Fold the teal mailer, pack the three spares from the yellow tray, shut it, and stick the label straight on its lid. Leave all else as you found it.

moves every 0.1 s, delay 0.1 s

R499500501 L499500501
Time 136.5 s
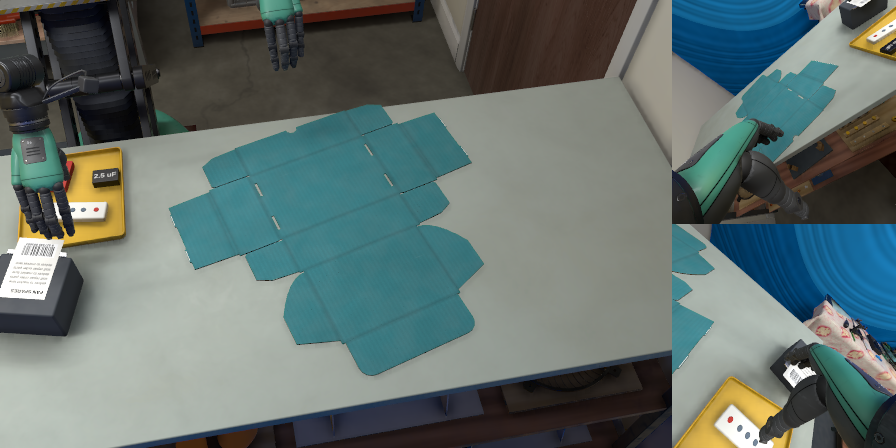C556 R392742428501600500522500402096t515488623i521606624m504606625r487607622l472604602e308715484 L474740522499600500478500598096t515512623i521394624m504394625r487393622l472396602e445739610

B500501499
B499505499
B499511499
R499501501 L499501501 B498518499
B498525498
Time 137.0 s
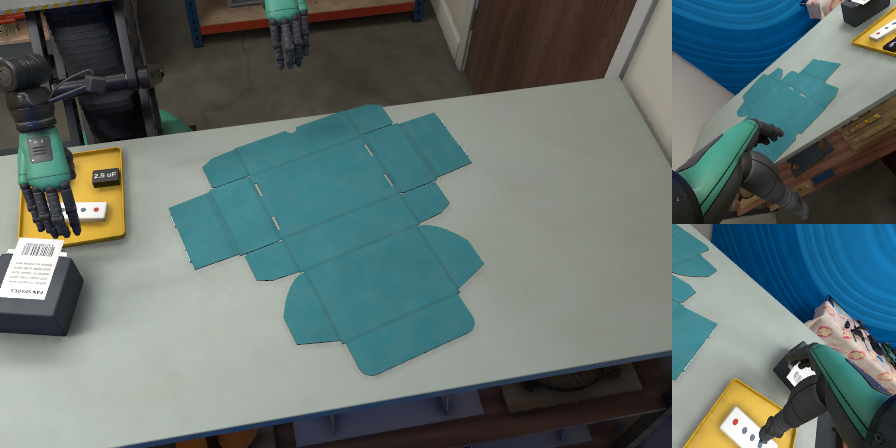C556 R395742429501600500522500402096t515488623i521606624m504606625r487607622l472604602e310715484 L478740522499600500478500598096t515512623i521394624m504394625r487393622l472396602e447739611

B498531497
B497537498
B496542498
B496547498
B496552498
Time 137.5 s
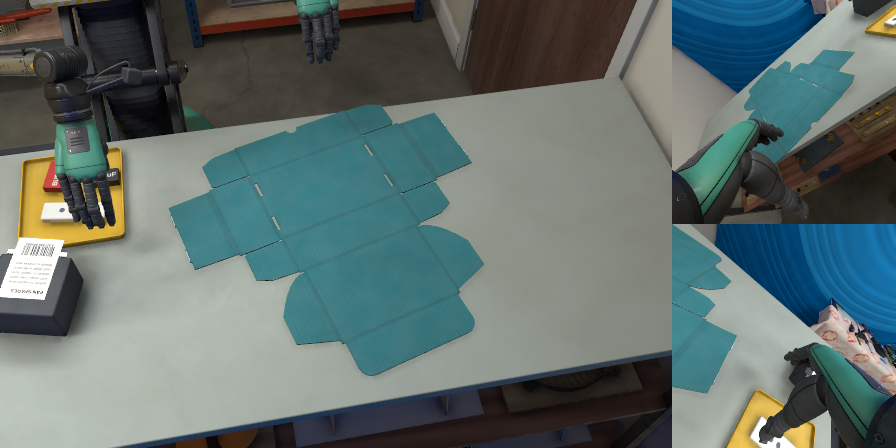C556 R409742434501600500521500402096t515488623i521606624m504606625r487607622l472604602e322716490 L493740527499600500479500598096t515512623i521394624m504394625r487393622l472396602e463739615

B496556497
R499500501 B495557497
B495558496
B495559497
B496559496
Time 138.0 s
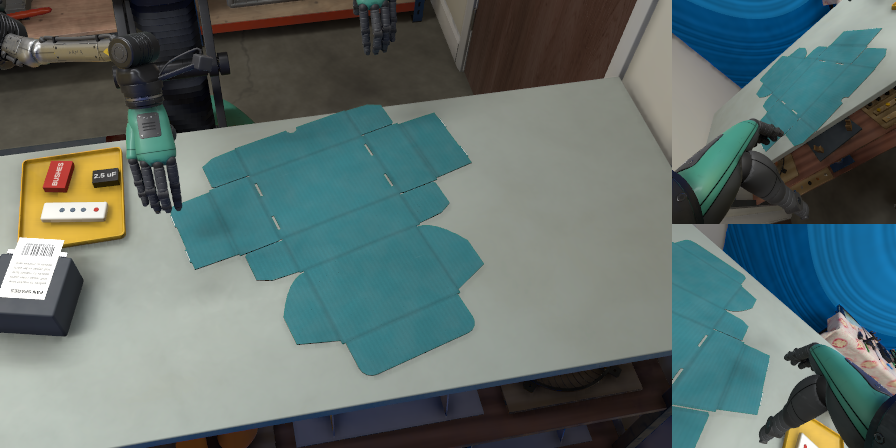C556 R436742442500600500520500402096t515488623i521606624m504606625r487607622l472604602e349716498 L521740534499600500480500598096t515512623i521394624m504394625r487393622l472396602e490739622

B494558498
B495558497
B496556496
B497553496
B496550497
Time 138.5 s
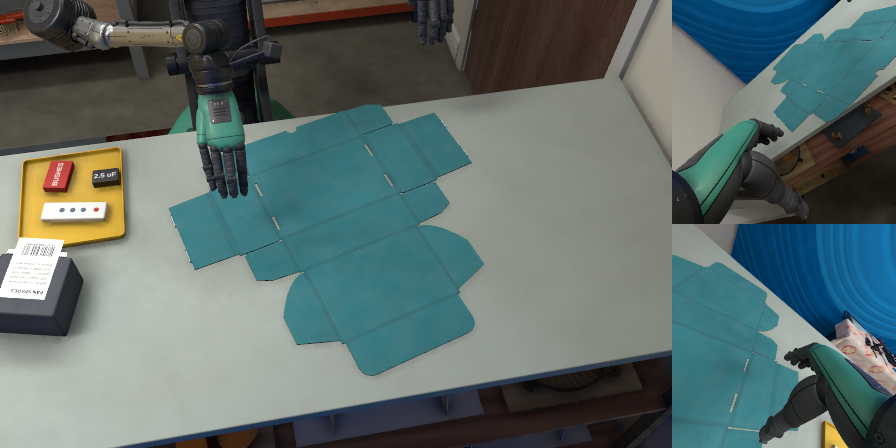C556 R463742449500600500518500402096t515488623i521606624m504606625r487607622l472604602e378715507 L549740540499600500481500598096t515512623i521394624m504394625r487393622l472396602e522739628

B496547498
B496542498
B497536498
B498529497
B498524498
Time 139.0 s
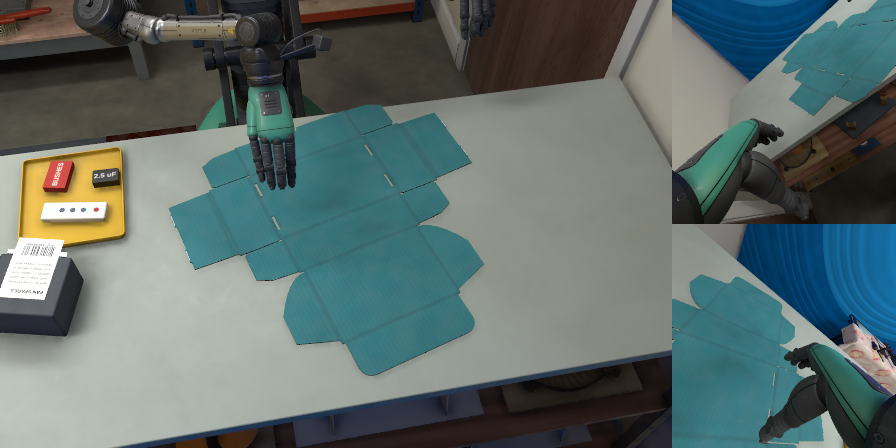C556 R482743454501600501517501402096t515488623i521606624m504606625r487607622l472604602e400715514 L568740544499600500482500598096t515512623i521394624m504394625r487393622l472396602e544739634

B498520499
B498514500
hold
hold
hold
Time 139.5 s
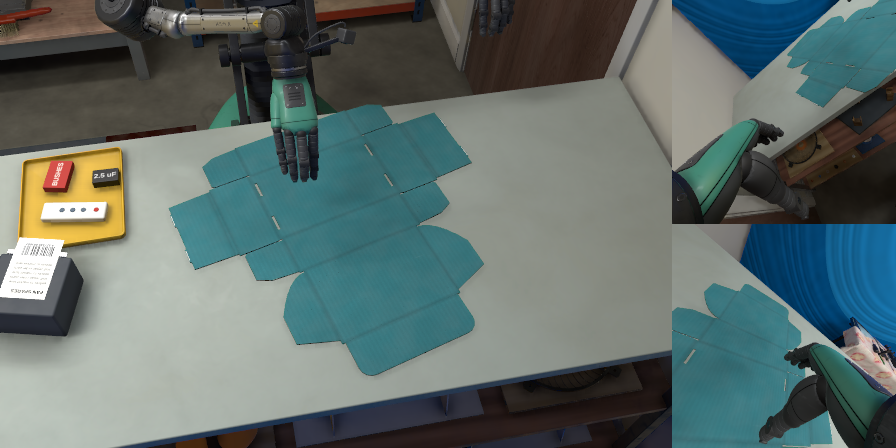C556 R490742457500600500517500402096t515488623i521606624m504606625r487607622l472604602e409715516 L577741547499600500482500598096t515512623i521394624m504394625r487393622l472396602e552739636

hold
hold
hold
hold
hold
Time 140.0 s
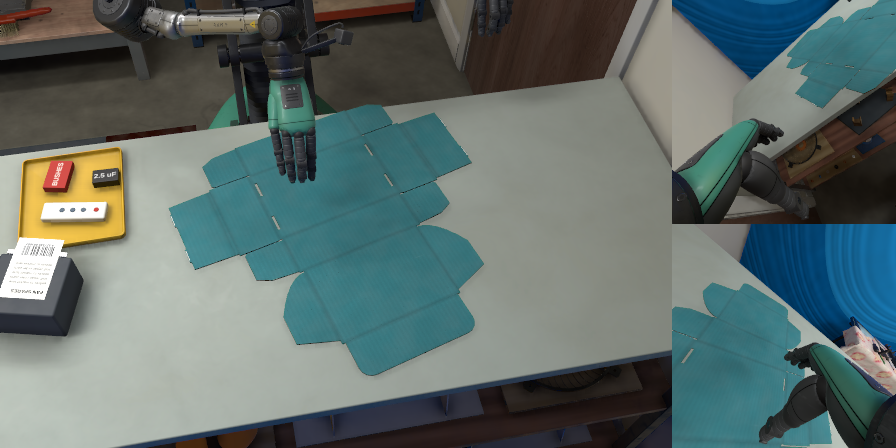C556 R490742457500600500517500402096t515488623i521606624m504606625r487607622l472604602e409715516 L576741547499600500482500598096t515512623i521394624m504394625r487393622l472396602e551739636

R489505491500498501500 L493505481501498499500
R480511483501495502500 L488511462502496499500
R474515477501494503500 L485513451502495499500
R475515477501494503500 L485513450502495498500
R474514477501495503500 L485513450501495498500
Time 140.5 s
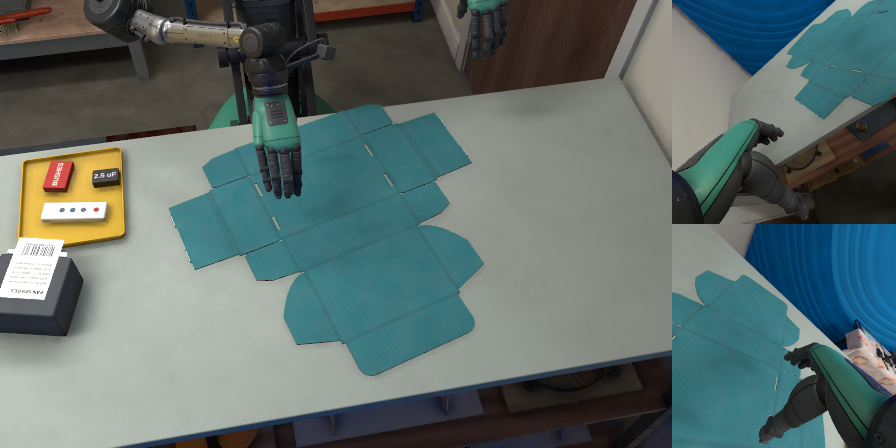C556 R481746450497600501524502403096t515488623i521606624m504606625r487607622l472604602e405715516 L571745532500600503477497597096t515512623i521394624m504394625r487393622l472396602e560737629

R474514478501495502500 L485513451501495498500e521497457
R475514478501494502500 L485513452501494499500e515500453
R475514478501494503500 L485513451501494499500e508502450
R475514478501494503500 L486514451501495498500e501503449
R475513477500494502500 L485513450501495498500
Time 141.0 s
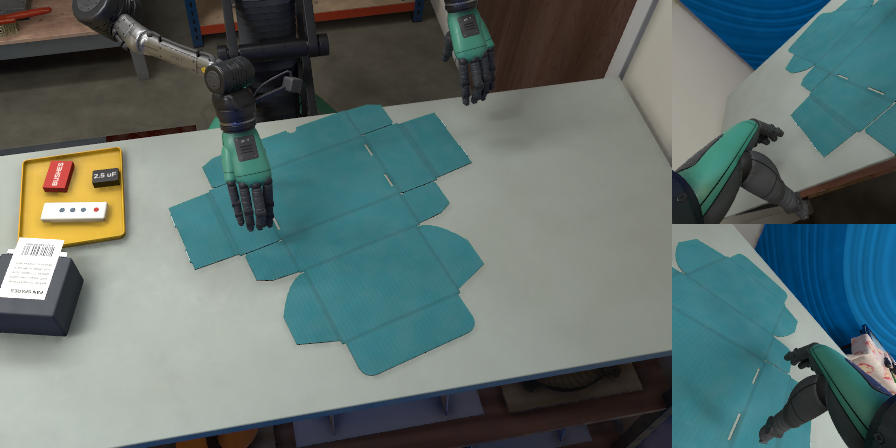C556 R468754439492600503533506406096t515488623i521606624m504606625r487607622l472604602e400715517 L563752507503600507468494595096t515512623i521394624m504394625r487393622l472396602e570736606

R475514477500494502500 L485513451502495499500
R475514478501495503500 L485513451502495499500
R479515482501496503500 L485513450501495499500
R483518486500496502500 L485515452501495498500
R490518492 L488519462500496499500
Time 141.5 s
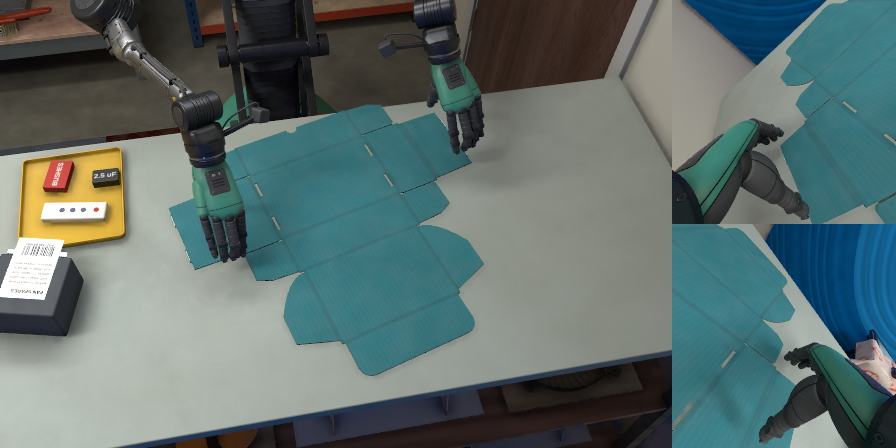C556 R456762429487599504542509409096t515488623i521606624m504606625r487607622l472604602e400713516 L555759482505599512460491591096t515512623i521394624m504394625r487393622l472396602e563738580

R496516497 L492522475500497499500
R501512500 L496520488
R501508501 L499515496
R500506501 L500508500
hold
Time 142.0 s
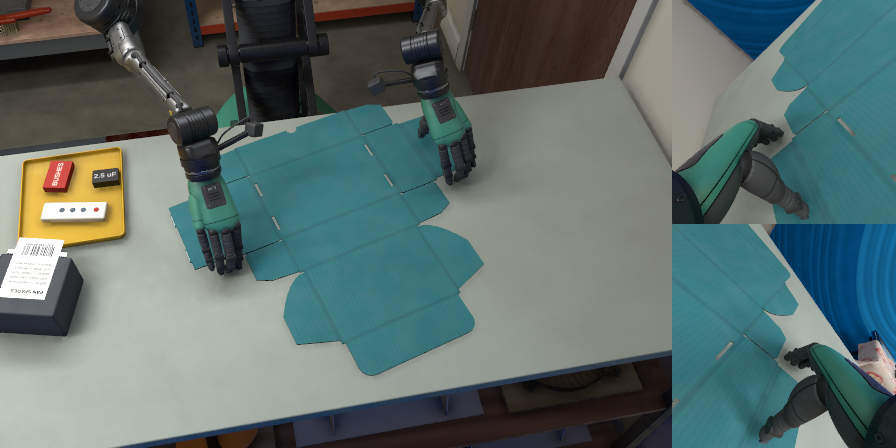C556 R454767427487599502543507410096t515488623i521606624m503606625r487607622l472604602e401714516 L552768474506599513457491590096t515512623i521394624m504394625r487393622l472396602e556738571

hold
Rm502502501
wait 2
L500502499
L500504499
Rm502503500
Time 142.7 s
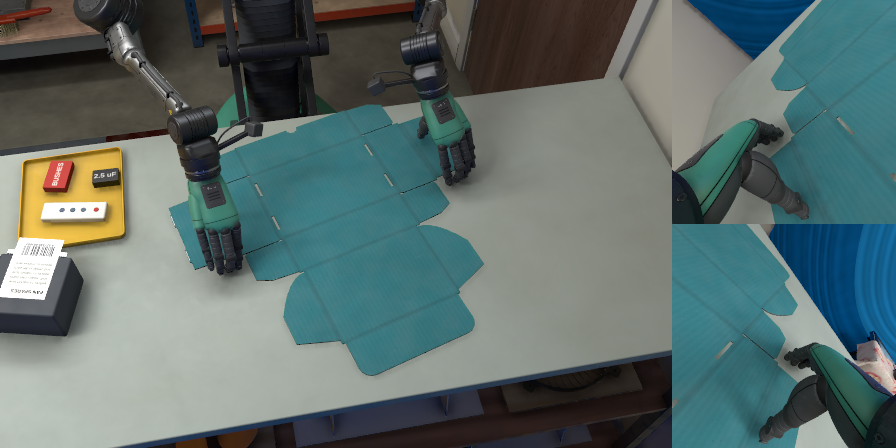C556 R454767427488599501543506410096t515488623i521606624m504605625r487607622l472604602e400715517 L552768474506599512457491590096t515512623i521394624m504394625r487393622l472396602e556738571

hold
hold
R501504506m501503500 L496502501
R501502511m501504500 L491501504
R501501514 L487501506
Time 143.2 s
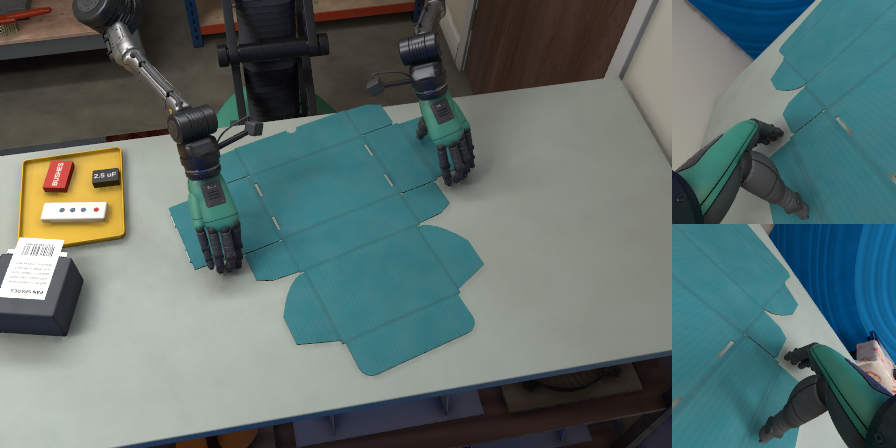C556 R454767428487599501543506410096t515488623i521606624m504609625r487607622l472604602e400715517 L551769474506599512457492590096t515512623i521394624m503392625r487393622l472396602e556739572

R499500515502501501500m502499501 L487500506501501501500
R497499515502502500500m502496501e487501503 L492500503501503501500m501502501
R494500516502504500500m501495501 L497500500501505500500
R492500518501506500500m500495501 L500500498500506500500m501502501
R491501522501507501500m499497500 L500501498500507500500
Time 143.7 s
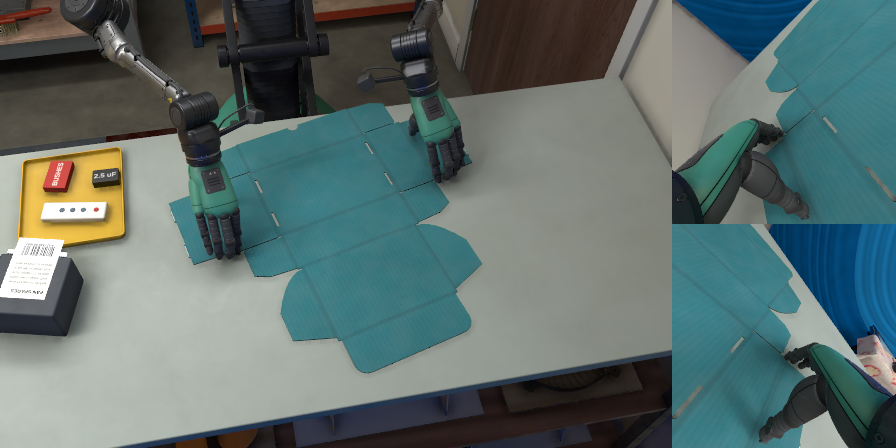C556 R453767436488599503539508408096t515488623i521606624m506609625r487607622l472604602e393717519 L547769476507599512461492592096t515512623i521394624m504393625r487393622l472396602e556740573

R489501525501508500500m499497500 L500501499501508500500m501501500
R489501527501508500500 L499501500501509500500
R490501528501508500500m499498500 L498501500500508501500
R491500527501508501500 L498501501500508501500m501500500
R492500526501507500500i500499500 L498501503501507500500
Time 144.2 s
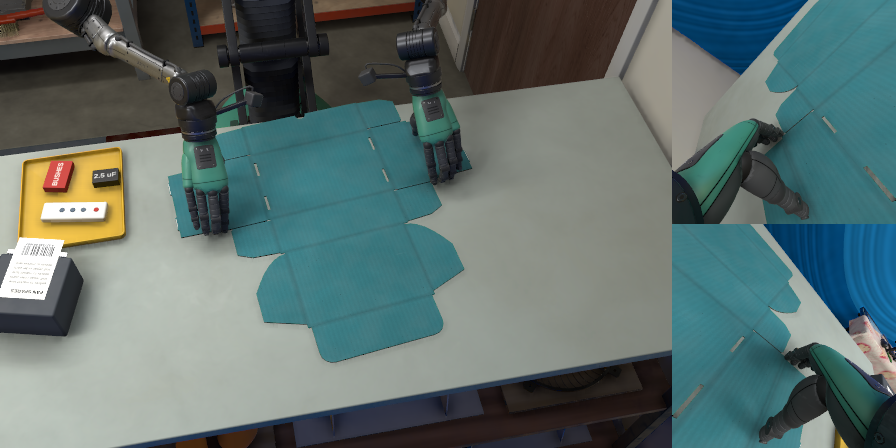C556 R448767449488599505526508404096t515488623i521607624m504606625r487607622l472604602e383720525 L547769475508599510474492596096t515512623i521394624m504394625r487393622l472396602e558739574

R493500523501505500500 L497501505501506500500m501500500
R494501520501504500500m500501500 L497501506501504501500
R495500517501503501500i500499501m500501500e491499504 L497500506500503501500
R497500514501502501500e493498503 L498501506500502500500
R498500510501501500500 L499501506501502500500
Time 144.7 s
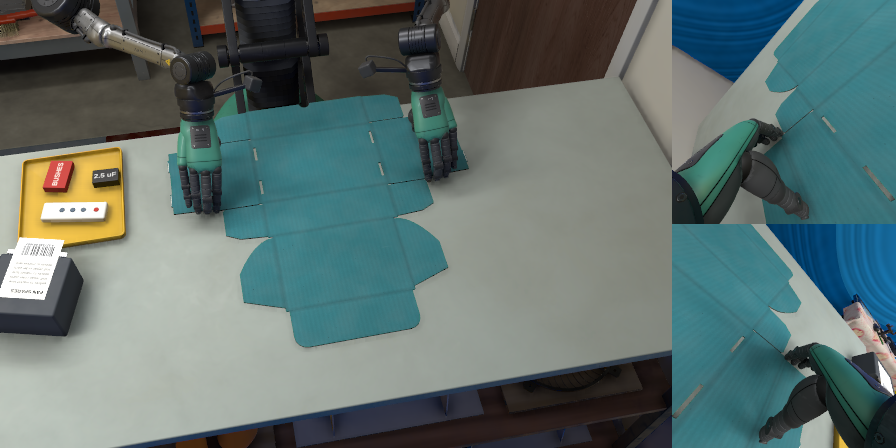C556 R445767459488599506518508402096t515488623i521606624m504607625r487607622l472604602e376722529 L546769478509599510482492598096t515512623i521394624m505393625r487393622l472396602e559739576

Ri501498501
L500500502
Li501501501m500502501
hold
B499500501
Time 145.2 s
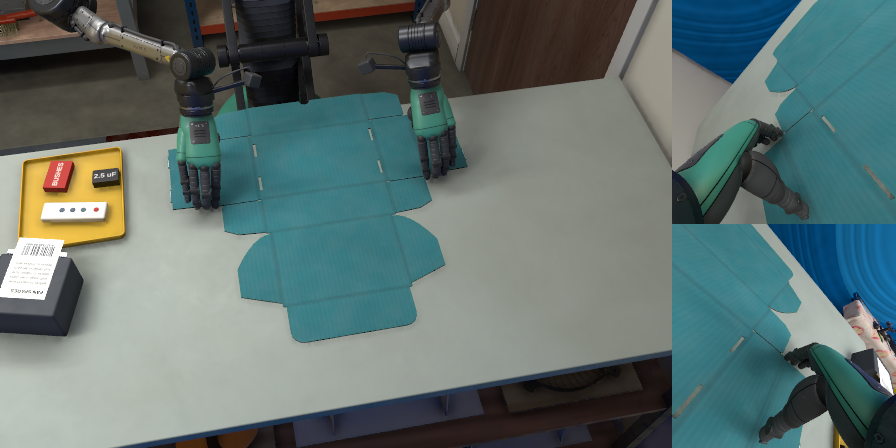C556 R445767461488599506517508402096t515488623i521606624m504606625r487607622l472604602e375721530 L546769479509599510483492598096t515512623i521394624m505393625r487393622l472396602e560739578

L500501500m500503501 B491496504
B478490510
Lm499504501 B465485516
Rm501498501 Lm499506501 B461483518
Rm501498501 Lm500506501 B466486515
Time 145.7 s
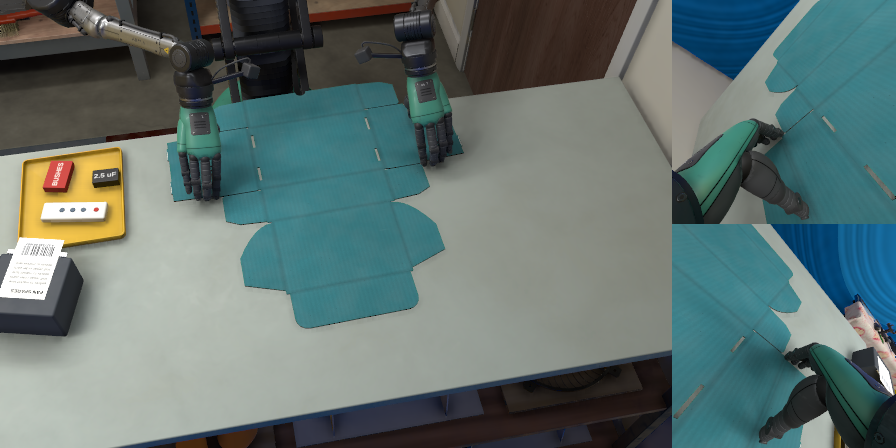C556 R444767469488599506520508402096t515488623i521606624m504607625r487607622l472604602e372721535 L544769490509599510480492598096t515512623i521395624m504392625r487393622l472396602e556739587

B481492509
Ri500501500 Lm500499500
Li500498499m500498499
Lm500497499
Ri500503499 Li500496499
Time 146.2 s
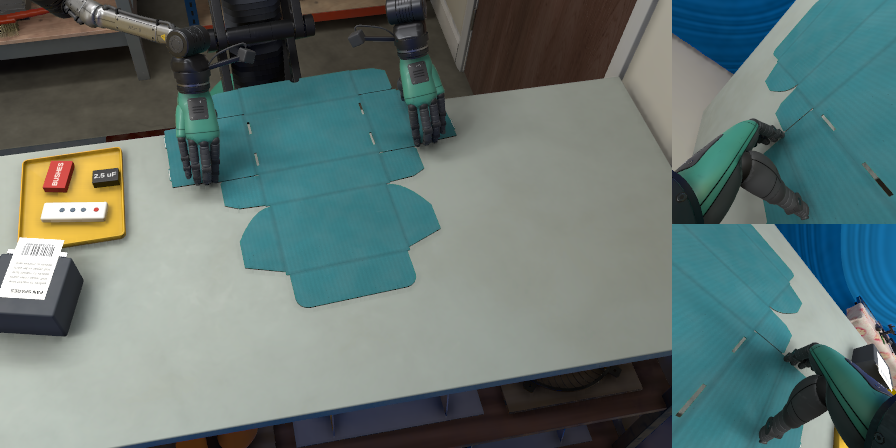C556 R443767475488599506523508403096t515488623i521603625m504606626r487607622l472604602e369721541 L542768498508599510478492597096t515512623i521399626m504395625r487393622l472396602e551739598

Li500493498m500499500
Ri501504499
Rm499500500 Li499496498
hold
hold
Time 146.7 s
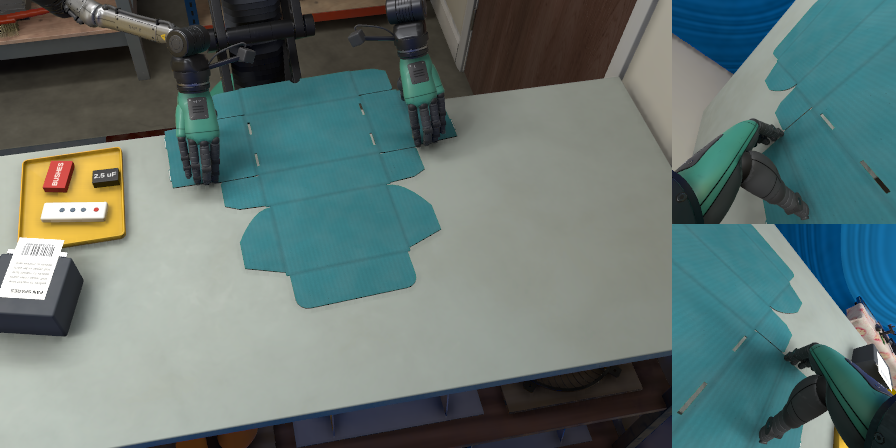C556 R442767476488599506523508403096t515488623i521605624m504607626r487607622l472604602e369721541 L542768499508599510478492597096t515512623i521395624m504393625r487393622l472396602e551739598

R501501498 L502501498
R502501498m500499499 L503501497
R501501501 Li500495498
R499501504500501501500i500503499 L501501500500501500500
R498501508500502500500 L500501503i501494498
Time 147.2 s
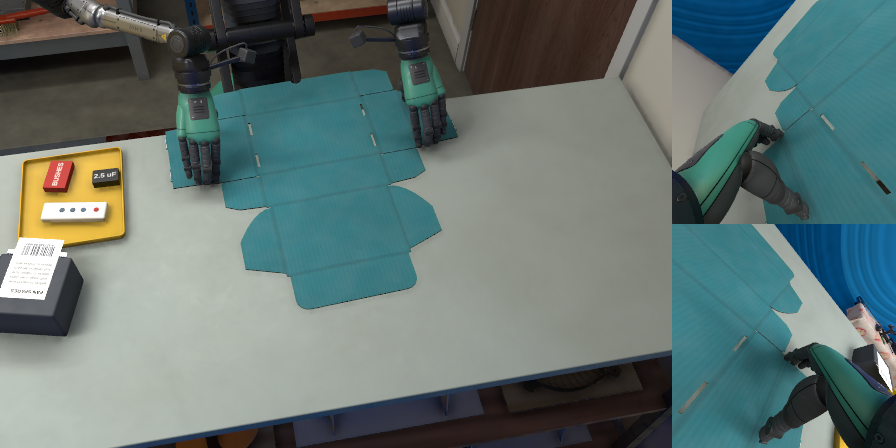C556 R443767476488599506523508403096t515488623i521606624m504606625r487607622l472604602e369721540 L542768498508599510478492597096t515512623i520396625m504393625r487393622l472396602e551739597

R498501509501502500500m500500501 L500501504501501500500
R498501509 L500501504501501500500
R498501506 L499501504
R499501504i500499501 L499501503m500502501
Ri500498501m500497501 Li500501500
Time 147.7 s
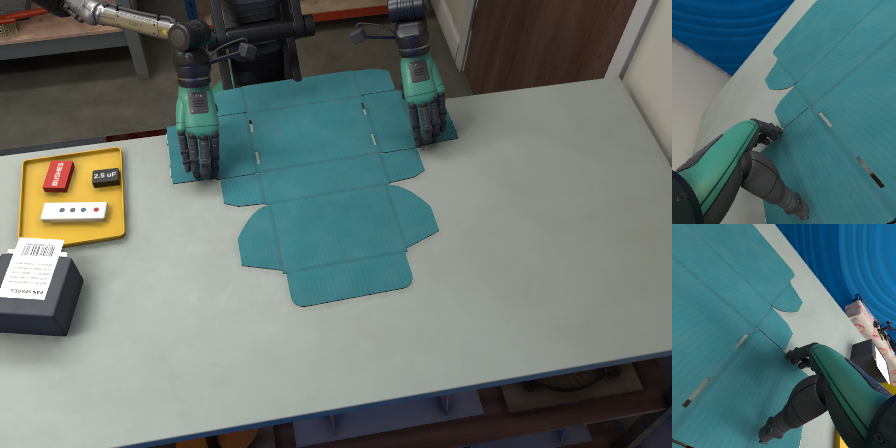C556 R442767479488599506521508402096t515488623i521609623m504609625r487607622l472604602e367722542 L542768500509599510480492598096t515512623i521390623m504392625r487393622l472396602e552739599

Rm501496501 Li500503501m500503501
Ri500497501 Li500504502m500504501
Rm501495501 L500501501
R499501503 L499502503
R498502506i500498501 L499502506i500502501m500504501
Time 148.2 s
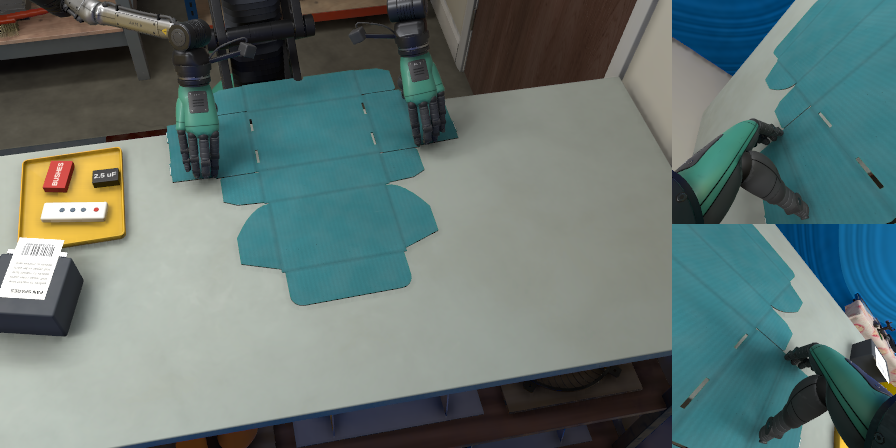C556 R442767479488599506520508402096t515488623i521606624m504607625r487607622l472604602e367722542 L542768500509599510480492598096t515512623i521394624m504393625r487393622l472396602e552739599

R498502508 L498502508m500504500
R499502508 L498502508
R499502505 L499502505
L500502502
Lm501503501
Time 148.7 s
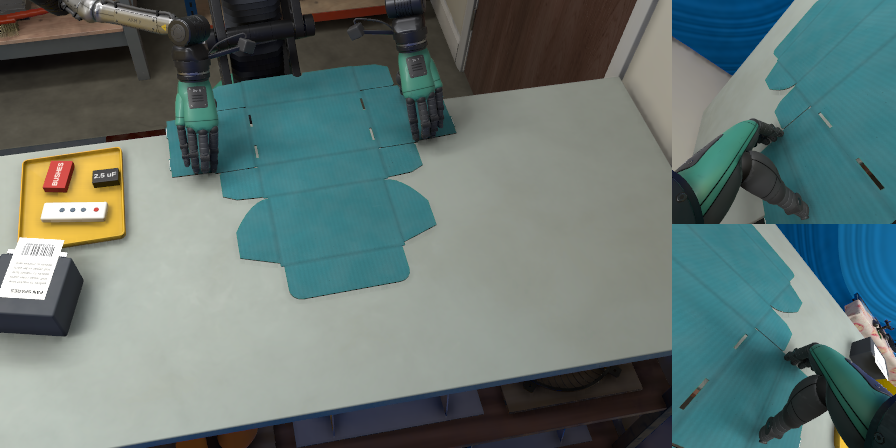C556 R441767482488599506520508402096t515488623i521606624m504607625r487607622l472604602e366722543 L542768503509599510480492598096t515512623i521394624m504394625r487393622l472396602e552739602

hold
R501500501t500502501i500497501m500498501r500497500l500498501 L501499499
R507491503501500500500t500508501i500492501m500499500r500492500l500494503 L505487491501499504500
R516481507500500499500t500511501i500488501r500488500l500492504 L508474483501497508500
R527483513499500498500t500513501i500489500m500501500r500489500 L509473481500495513500m500499500
R534493519499501498500t500508502i500498501m500497500r500499500l500499501 L507483484500494517500i500499500m500497500
R537500523499501497500t500496500i500499500m500498500r500499500l501496502 L506491488500493519500
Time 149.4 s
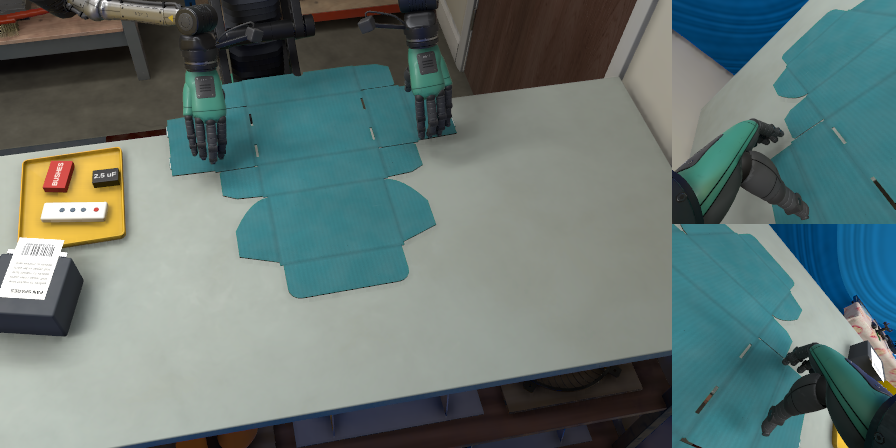C556 R447762485490599505520507402087t515497624i521594625m504606625r488595622l472597606e369722541 L544761497498599511477489597096t515512623i521395624m504396626r487393622l472396602e552737595

R538500523498500497500t500498499i500498500m500492500r500498500l500499500e524509496 L505494489500493519500
R538501522498500497500t500501498i500498499m500489500l501497501e525508496 L504496490500493519500
R538501522498500497500t500502499i500499500m500489500l500499501e527508497 L504496490500493518500
R537501523498500497500t500503500m500495500e528509499 L505496491500492518500
R537500523498500497500t500505500i500497500e529509499 L505496491500492519500
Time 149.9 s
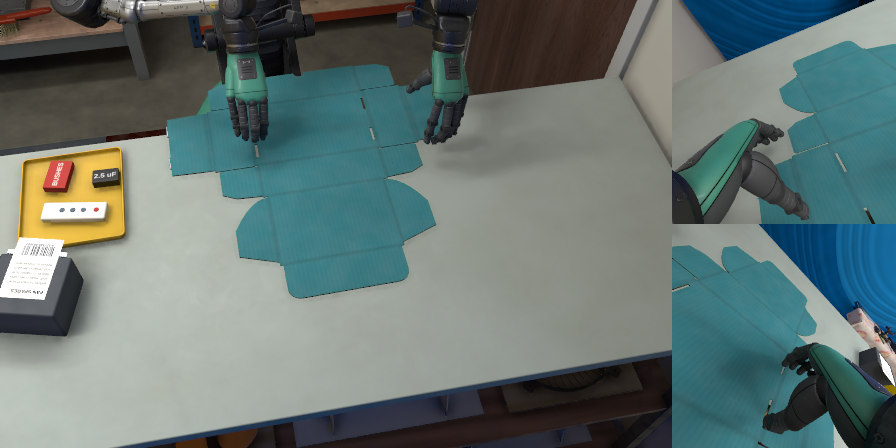C556 R467762496495600502520503402077t515501625i521592625m504594625r488592622l473592608e382727539 L544758491464593510471479593096t515512623i521396625m504394626r487393622l472396602e549736589

R538501523499500497500t500519500i500490500m500497500e530508500 L505496490499493519500
R536502521499500497500t500503500i500499500m500499500 L505497490500493518500
R529506517t500495500i500503500m500499500 L505496490500493518500
R519512512499500499500t500491500i500504500m500499500r500498500l500499501 L504497491500493519500
R509514506t500491500i500506500m500503500r500503500l500502499 L504497491499493519500
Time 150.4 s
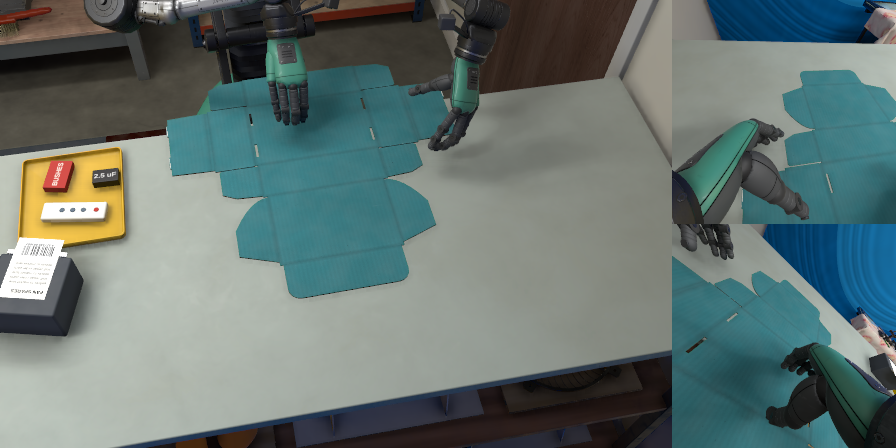C556 R486763506499600500520500402067t515508625i521589626m504591625r488592622l472593608e397731539 L546755486435576504468468589096t515512623i521396625m504394626r487393622l472396602e547735584

R502514503499500499500r500503500 L504497491500493518500
R499510502494500498500l500503499 L504498491500493518500
R498506503488500497500 L504497491500493519500
R498506504486500497500t500499499m500503500 L505499491500492519500
R498507504485500497500t500501500m500501500 L505498490500492519500
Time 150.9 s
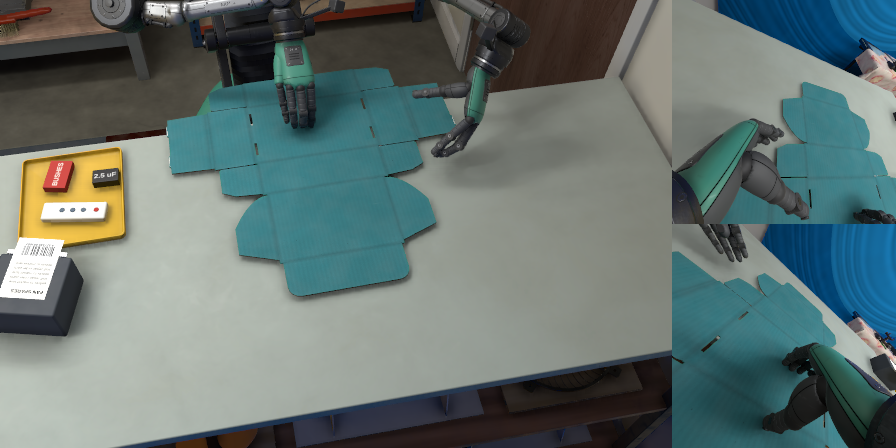C556 R488768508502600491519490402079t515500625i521594626m504592625r488595622l473594607e397734542 L547753481413549495470457585096t515512623i521396625m504394626r487393622l472396602e545733579

R498507503485500497500t500507500i500497500m500499500 L505499490500493518500
R498507503485500497500t500510501i500495500e494502503 L505498491500493518500
R499507502485500497500t500507501i500497500 L505498491500493519500
R499507501486500497500t500504500m500499500 L501499490500493518500
Rt500501500 L484501490500495514500
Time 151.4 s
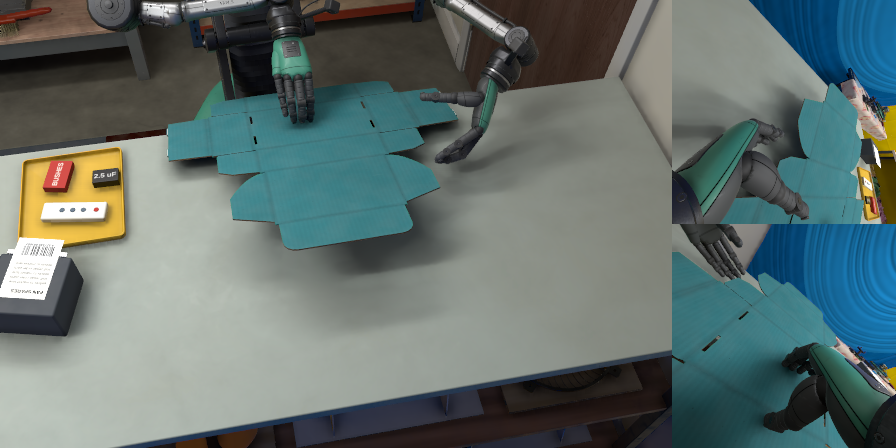C556 R488769509507593464518463409074t515503625i521591626m504593625r488595622l472595607e394736544 L548751476403518483476447581096t515512623i521396625m504394626r487393622l472396602e543730575

R499505498497500500500t501500500i500501500m500500501 L466504490501496510500
R499504498t501499500i500501500m500500501 L456506491501497508500e476522509
R499504498501500501500 L458505491500498506500e484519512
R500503497507500502500t500498500i500501500 L473503493496498503500e494512511
R500502496513500503500i500501500m500501500 L489501495492498500500e499506507
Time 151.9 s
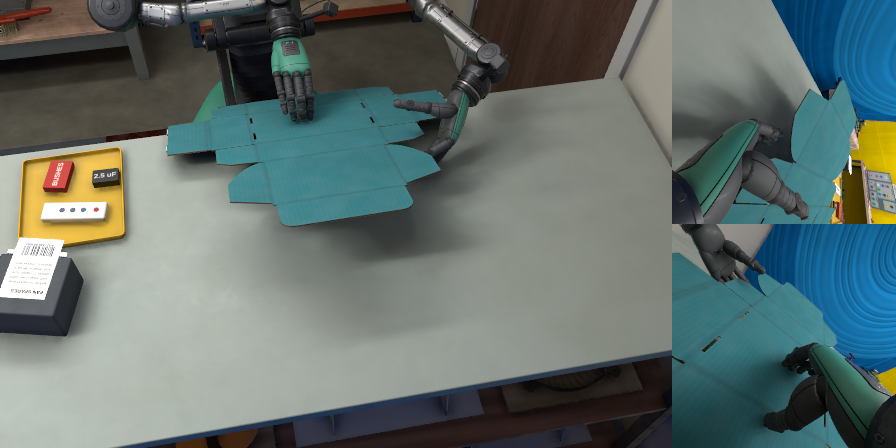C556 R488769509509590457517456412075t515503625i521592626m504593625r488595622l472595607e393736545 L533751471403500477481442579096t515512623i521396625m504394626r487393622l472396602e535737577

R500502495516500504500 L500500496490499499500e501502504
R500502495517500504500 L501500495490499498500e502501503
R500502495517500504500 L501500495490498498500e501501501
R500502495518500504500 L500499494489498498500e497501500
R500503495518500504500t501498500i501501500 L500500495489499498500i501498499
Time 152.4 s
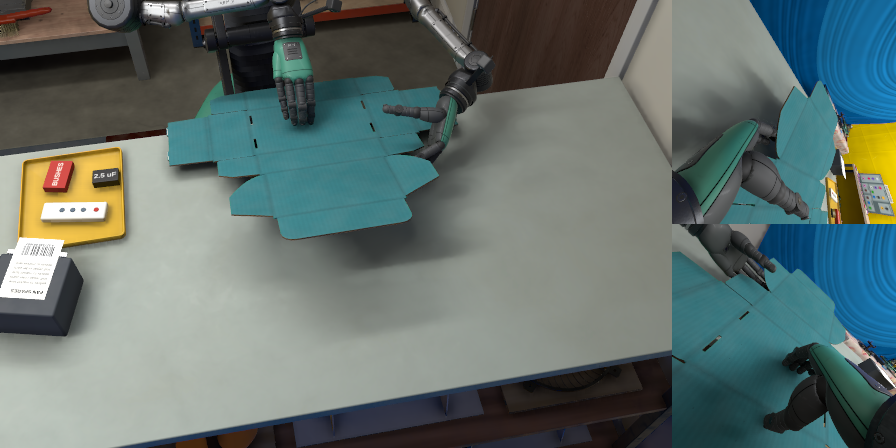C556 R488768509504598480519479404077t514501625i520593626m504593624r488595622l472595607e395735542 L530751469403498474478455587096t515512623i520395624m504394626r487393622l472396602e535739580

R500505495518500505500m501501501 L501498496490500498500
R499506496513500504500 L503490503491506499500i502498499
R499508498 L503483511492512501500
Rm501502501 L503479517493516500500i503497499
L502481519493517497500
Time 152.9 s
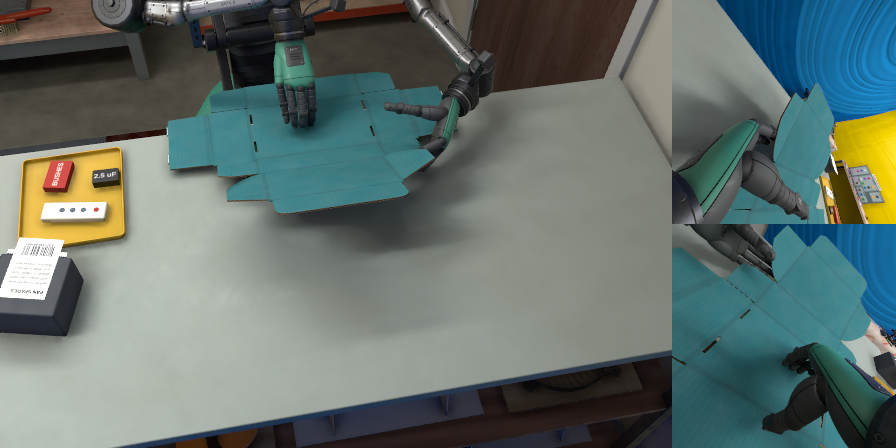C556 R488766508501600499519499402079t515499625i521593626m504593625r488595622l472595607e399733541 L531748470402495481484470594096t515512623i520396625m504394626r487393622l472396602e536737577

Ri501502500 L502483520493517495500i503497499
Rm501503502 L501485521493517493500
L499488521492516492500
Ri501503499m501504501 L498491522490514492500i503499500
L496494524488512491500i502500500
